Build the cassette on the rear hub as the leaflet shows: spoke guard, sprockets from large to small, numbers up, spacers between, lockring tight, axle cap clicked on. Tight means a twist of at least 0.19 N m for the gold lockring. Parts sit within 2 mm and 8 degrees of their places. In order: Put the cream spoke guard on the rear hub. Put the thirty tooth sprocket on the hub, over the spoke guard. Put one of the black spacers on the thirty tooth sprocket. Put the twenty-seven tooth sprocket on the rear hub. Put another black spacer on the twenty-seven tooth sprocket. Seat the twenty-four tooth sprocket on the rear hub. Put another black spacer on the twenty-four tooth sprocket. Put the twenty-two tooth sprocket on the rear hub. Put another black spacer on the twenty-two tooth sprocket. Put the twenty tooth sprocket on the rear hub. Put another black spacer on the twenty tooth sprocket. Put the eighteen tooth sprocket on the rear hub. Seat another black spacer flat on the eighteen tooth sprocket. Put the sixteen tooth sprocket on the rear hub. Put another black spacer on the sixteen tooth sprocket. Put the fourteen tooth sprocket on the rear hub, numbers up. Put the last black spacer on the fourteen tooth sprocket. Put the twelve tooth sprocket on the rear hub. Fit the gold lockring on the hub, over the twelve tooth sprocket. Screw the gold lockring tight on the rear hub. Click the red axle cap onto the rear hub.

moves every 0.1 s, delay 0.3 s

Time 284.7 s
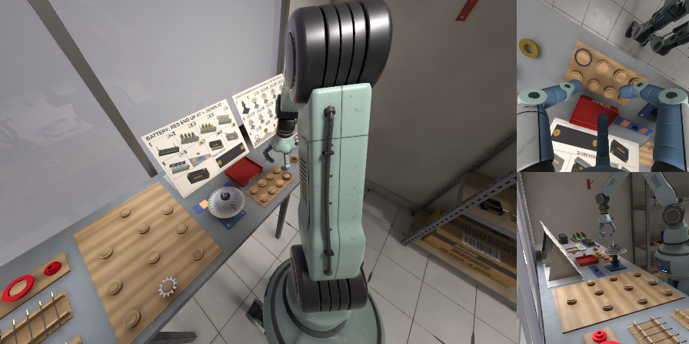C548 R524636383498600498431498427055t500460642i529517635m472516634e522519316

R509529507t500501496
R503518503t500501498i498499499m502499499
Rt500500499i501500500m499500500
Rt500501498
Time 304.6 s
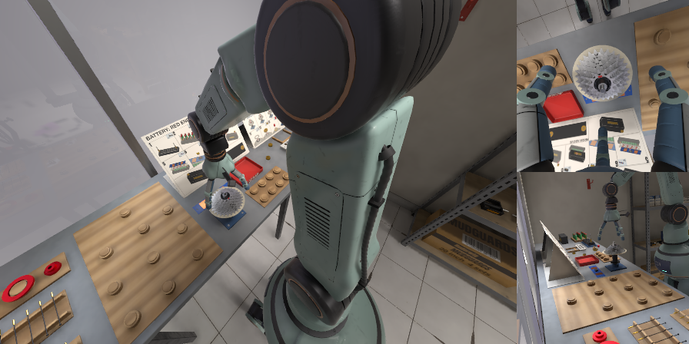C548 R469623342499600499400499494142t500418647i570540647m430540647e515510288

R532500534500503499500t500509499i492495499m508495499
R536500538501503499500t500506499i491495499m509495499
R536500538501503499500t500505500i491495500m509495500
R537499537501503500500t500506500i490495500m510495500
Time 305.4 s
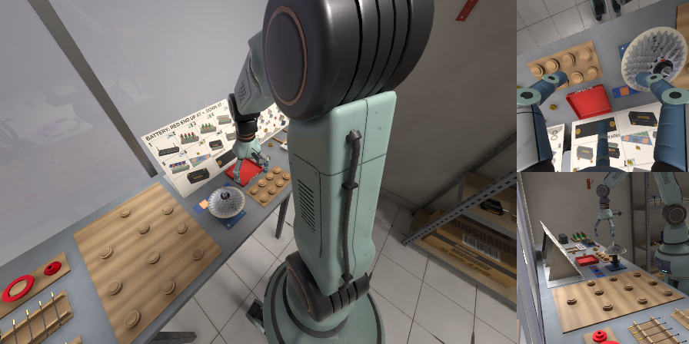C548 R491623365499600499400499500107t500436647i552530647m448530647e516512297

R537500538501504499500t500508500i490494500m510494500
R536500538501504499500t500508500i490494500m510494500
R536500538500504499500t500511500i495498500m505498500
R537501538500503499500t500512500i495497500m505497500
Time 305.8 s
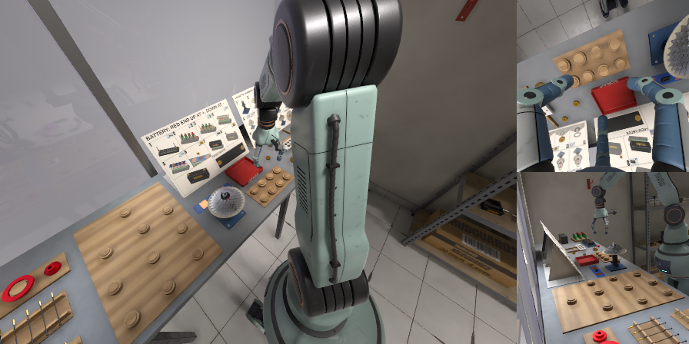C548 R508623381499600499400499506082t500446647i540523647m460523647e518515308

R537502538501503500500t500512500
R536505537501504500500t500501500i495497499m505497499
R535510536501504499500t500502499i493496498m507496498
R533518534501503499500t500502499i498499499m502499499
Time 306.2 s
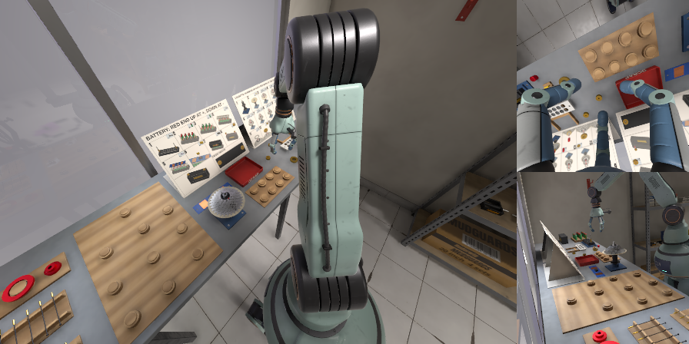C548 R524623398500600499401500511061t500458647i532518647m468518647e523521321

R529527530501503499500t500507499i496498499m504498499
R521537522501503499500t500503501i504502501m496502501
R513544514501503500500t500501501
R508548509
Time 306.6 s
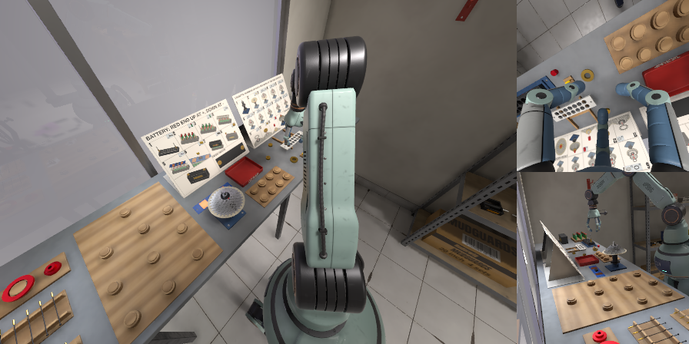C548 R541629415500600499401500517048t500464646i526515645m474515645e532534338

R505548506501502500500
R503539503
R501527501
R500513500
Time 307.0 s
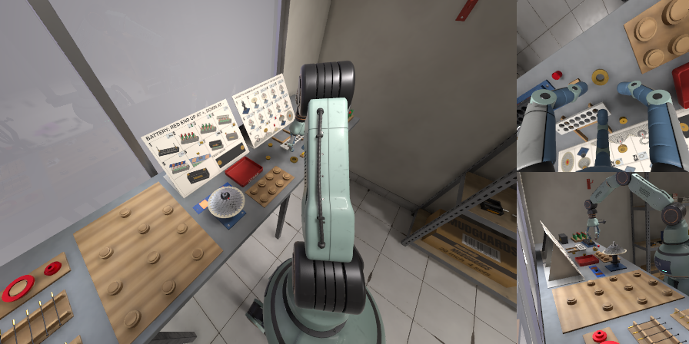C548 R546645421500600499402500520051t500466647i529516646m471516646e534543345

R500504500
hold
hold
R500504500
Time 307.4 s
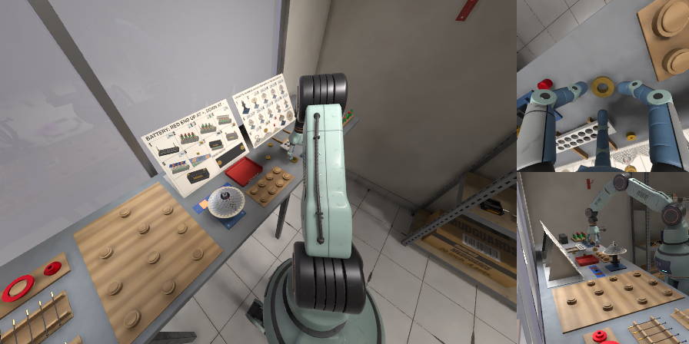C548 R547658422500600500402500521052t500466647i529517646m471517646e535549349

R500509500
R500513500
R500514500
R500513500
R500510500
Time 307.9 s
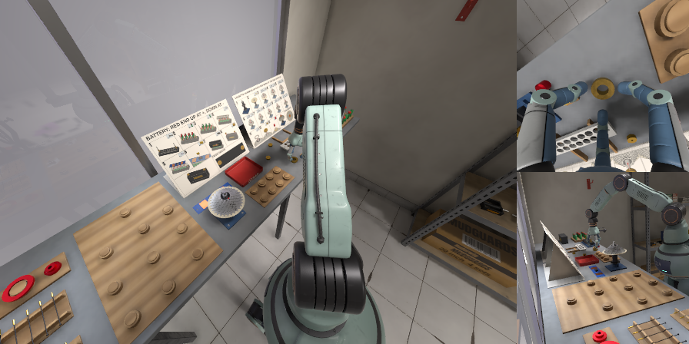C548 R547660422500600500402500521052t500466647i529517646m471517646e535549350

hold
R500501500
hold
hold
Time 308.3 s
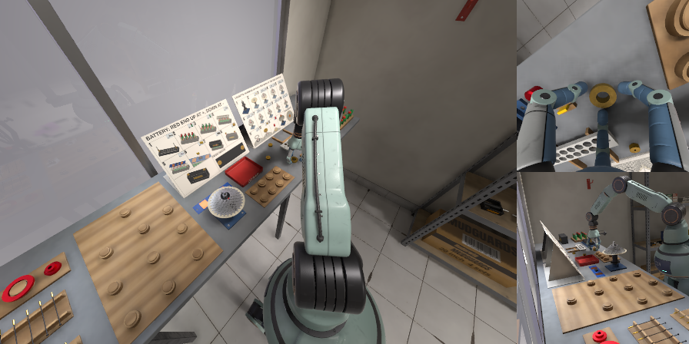C548 R547665422500600500402500521052t500466647i529517646m471517646e535552352

Rt500505500i496498500m504498500
hold
Rt500505500i496498500m504498500
Rt500505500i496498500m504498500
Rt500505500i496498500m504498500
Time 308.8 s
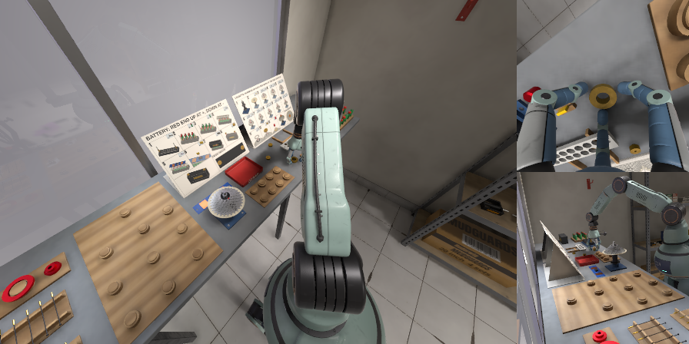C548 R547666422500600500402500521048t500468647i528516646m472516646e535552352

Rt500505500i496498500m504498500
Rt500502499i499499499m501499499
Rt500505498i494497498m506497498
Rt500508497i490494496m510494496
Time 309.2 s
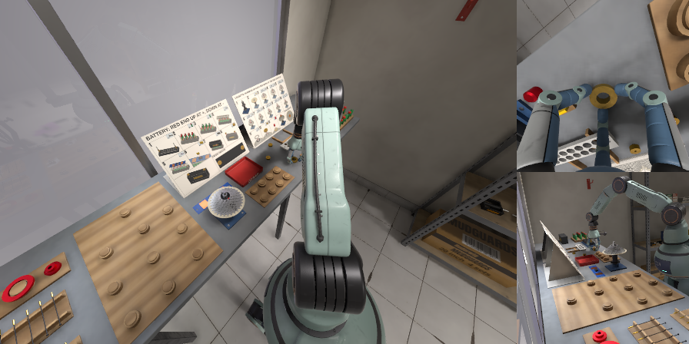C548 R547666422500600500402500521039t500473647i524514647m476514647e535552352

Rt500509497i489493496m511493496
hold
Rt500504498i495497498m505497498
Rt500499500i501500500m500501500
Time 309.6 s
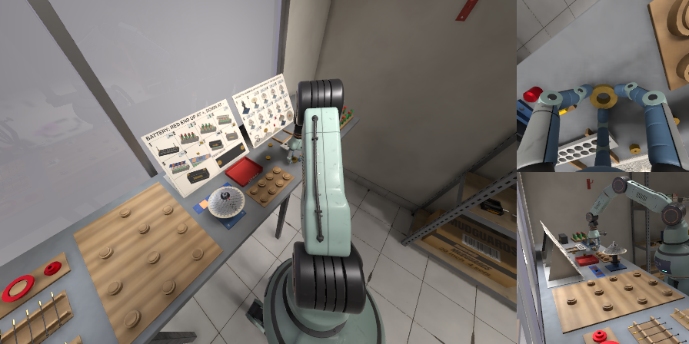C548 R547666422500600500402500521037t500474647i523514646m476514646e535552352

Rt500498500i502501500m498502500
Rt500496500i504502500m496503500
Rt500493500i506504500m494503500
Ri505503500m496502500
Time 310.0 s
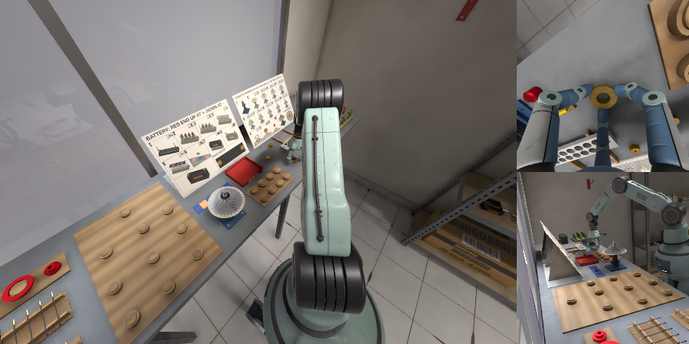C548 R547666422500600500402500521039t500473647i524514646m476514646e535552352

Ri503501500
hold
hold
hold
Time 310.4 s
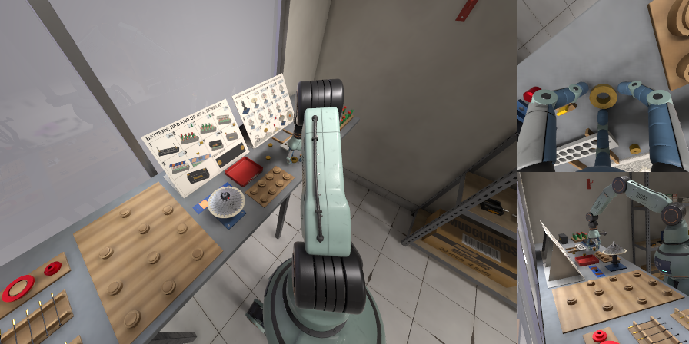C548 R547666422500600500402500521052t500467647i529517646m471517647e535552352

hold
R500501500
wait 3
Rt500505500i496498500m504498500
hold
Rt500505500i496498500m504498500
Rt500505500i496498500m504498500
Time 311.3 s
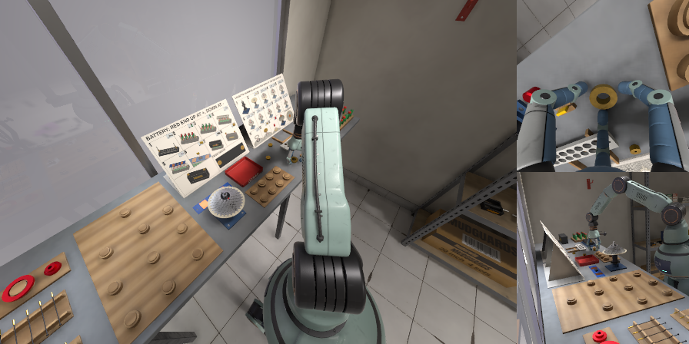C548 R547666422500600500402500521052t500466647i530517646m471517646e535552352

Rt500505500i496498500m504498500
Rt500505500i496498500m504498500
Rt500501500i499500500m501499500
Rt500504498i495497498m505497498
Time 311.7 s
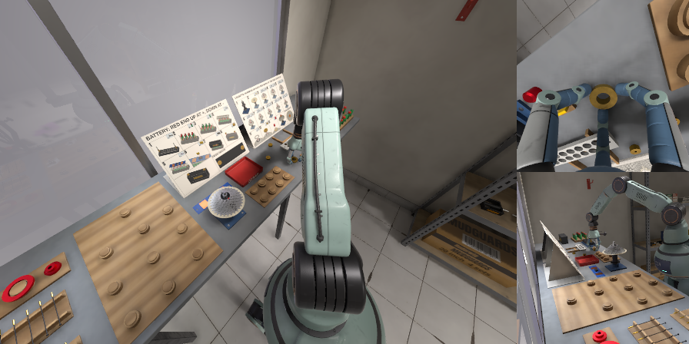C548 R547666422500600500402500521041t500473647i525514646m475515647e535552352

Rt500507497i491495496m509494496
Rt500509496i489493495m512493495
hold
Rm511494496
hold
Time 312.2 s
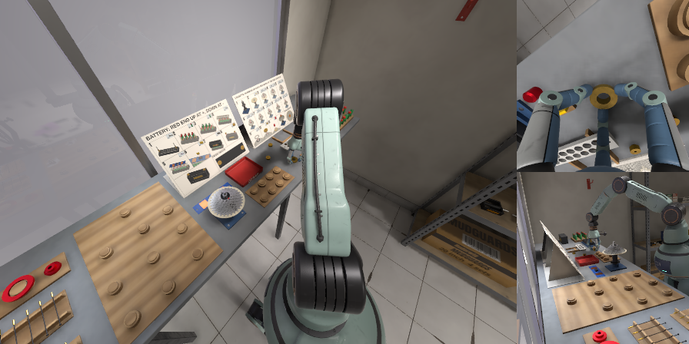C548 R547666422500600500402500521038t500474646i524514646m476514647e535552352

hold
R500489500
R499476500500499500500
R498462498500494499500
R497453496500489499500
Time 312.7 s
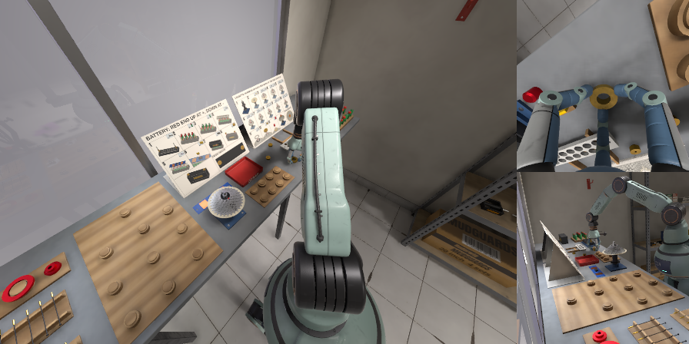C548 R547666422500600500402500521037t500475646i523513646m477514646e535552352

R495447495500485500500
R493447493499484500500
R488451488499483500500
R482457481499482500500
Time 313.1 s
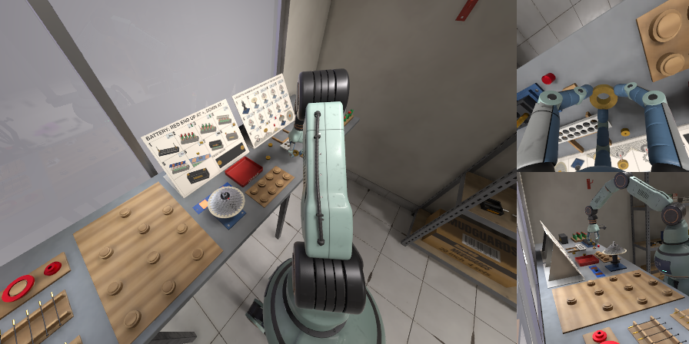C548 R547651421501600501401501513037t500475646i523513646m477514646e534544346

R475466474499481500500
R470475469499481500500
R468485467499482500500
R466492466500481500500
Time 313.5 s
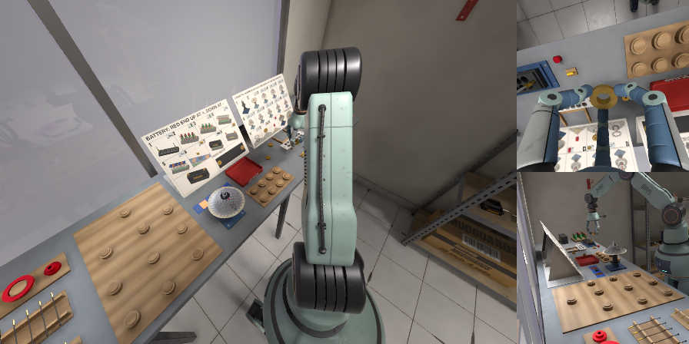C548 R540628414501600501401501484037t500475646i523513646m477514646e529530333

R466497466500481501500
R466499465499481501500
R467500466499482500500
R467500467499482500500
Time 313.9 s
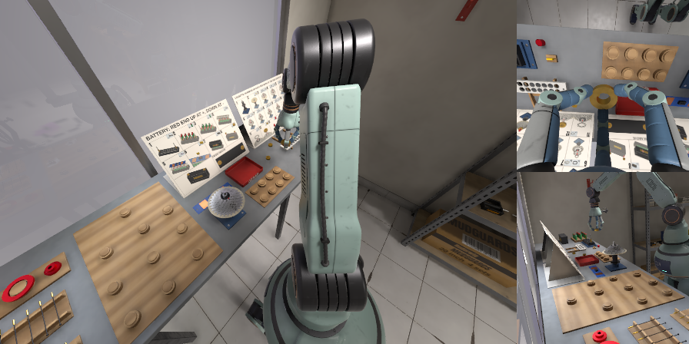C548 R528622402501600501408501460037t500475646i523513646m477514646e524522322

R466500466499481500500
R466500465499481500500
R466500464499481500500
R465501464499481501500
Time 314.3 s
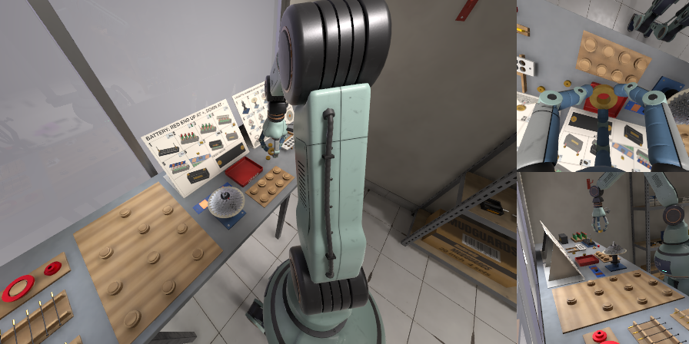C548 R511622385501600501426501433037t500475646i523513646m477514646e519515308

R464501464499482501500
R463500463499482500500
R462500461499482500500
R462500462499483501500
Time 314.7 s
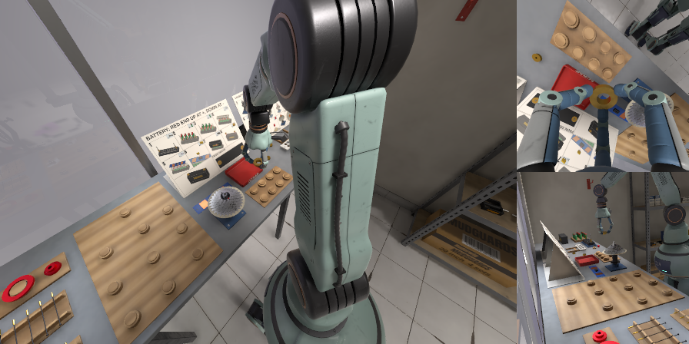C548 R498622371501600501445501416037t500475646i523513646m477514646e517513300

R463501463499484501500
R465502465499486501500
R473504473499491501500
R483506483500496501500
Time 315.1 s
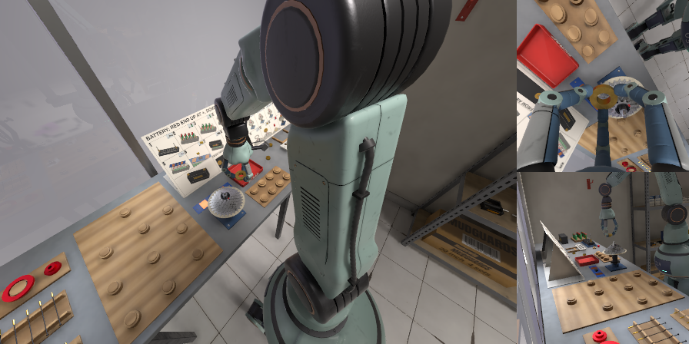C548 R481622355501600501469501405037t500475646i523513646m477514646e516510291

R492505492
hold
R499500500499500500500
hold
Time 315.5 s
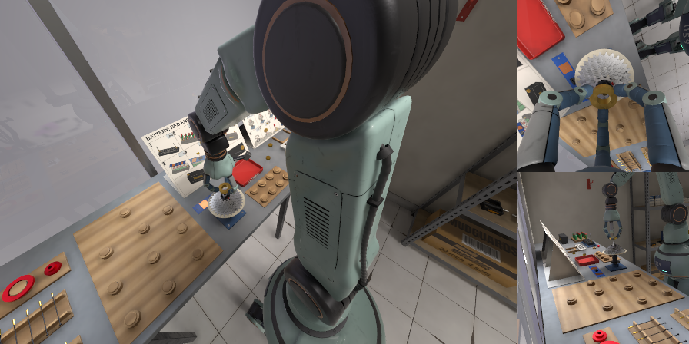C548 R470624343501600501484501401037t500475646i523513646m477514646e515510288

hold
hold
R501500501
R501501501
